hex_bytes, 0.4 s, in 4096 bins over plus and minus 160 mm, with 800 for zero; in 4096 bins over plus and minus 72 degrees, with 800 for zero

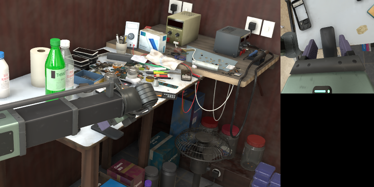R -46 664 1195, -57 72 39, 57 0 82, 64. Base. Camera 709, 4 42 91, 100 -9 0

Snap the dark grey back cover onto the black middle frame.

7E87FE8468067B57F651B800800800
